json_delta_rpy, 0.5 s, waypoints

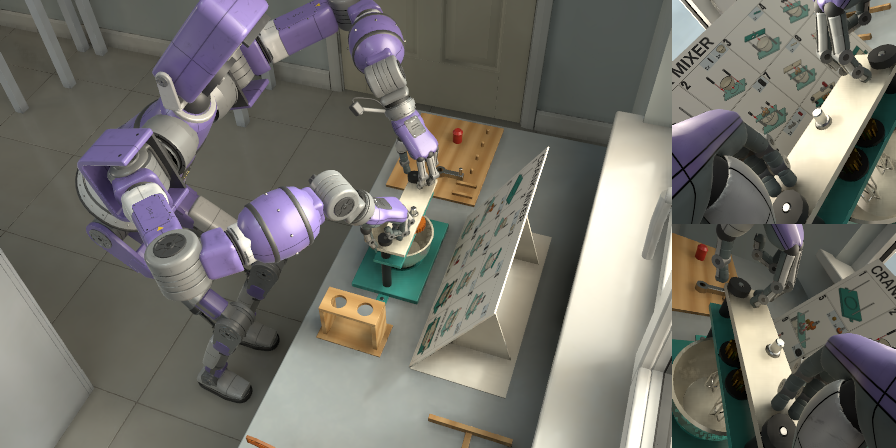R 571 -92 167, 0 0 -100, 63 78 0, 38, tips 15 21 124, 24 73 126, 5 74 126, -10 41 66. L 571 91 168, 1 0 -100, -87 50 -1, 36, tips 15 -21 124, 24 -72 125, 6 -72 125, -10 -41 66. Base. Camera 930 -969 1287, -31 59 -75, 92 38 -8

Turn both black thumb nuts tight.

{"right": {"position": {"x": -0.6, "y": 0.5, "z": -1.0}, "rotation": {"roll": 0.1, "pitch": -0.1, "yaw": 61.0}, "grip": 0.31, "thumb": {"thumb_x": 0.0, "thumb_y": 4.0, "thumb_z": 1.0}, "index": {"index_x": -0.2, "index_y": -6.5, "index_z": -0.1}, "middle": {"middle_x": 0.9, "middle_y": -6.6, "middle_z": 0.0}, "ring": {"ring_x": 0.0, "ring_y": -0.6, "ring_z": -0.6}}, "left": {"position": {"x": -0.1, "y": -0.1, "z": -0.8}, "rotation": {"roll": -0.1, "pitch": -0.1, "yaw": -0.3}, "thumb": {"thumb_x": -0.4, "thumb_y": -0.2, "thumb_z": 0.0}, "index": {"index_x": 0.0, "index_y": -0.2, "index_z": -0.8}, "middle": {"middle_x": -0.1, "middle_y": -0.2, "middle_z": 0.0}, "ring": {"ring_x": 0.0, "ring_y": -0.3, "ring_z": -0.9}}, "base": {"forward": 0.0, "left": -0.3, "turn_left": 0.0}}
